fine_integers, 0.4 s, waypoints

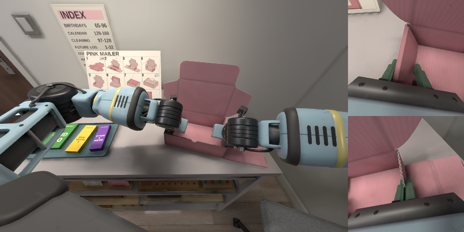R 582 -70 31, 62 3 -78, 5 -100 0, 2. L 551 144 35, 54 12 -84, 5 -99 -12, 46. Base. Camera 214 27 426, 70 24 -67, 33 -95 0
58241,-6971,3082,-29533,-697,-10293,222,55107,14434,3475,-28956,-218,-8458,4610,0,0,0

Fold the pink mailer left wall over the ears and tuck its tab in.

58224,-6964,2281,-29582,-738,-10347,0,55078,15633,2686,-29217,-386,-8424,2447,8,-4,0
